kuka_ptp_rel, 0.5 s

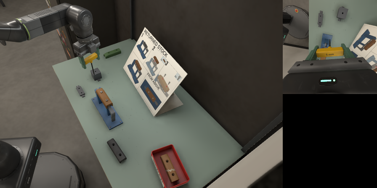R joints -50 33 63 -1 84 -86, 464 375 251, 1 -1 -100, 70 72 0, 75. Torso joints 394. Base. Camera 640 -331 865, 7 62 -78, 100 -8 2

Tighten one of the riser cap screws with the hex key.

PTP_REL {A1 8.26, A2 -6.64, A3 8.24, A4 0.50, A5 -1.76, A6 -63.07}
GRIP(65.3)
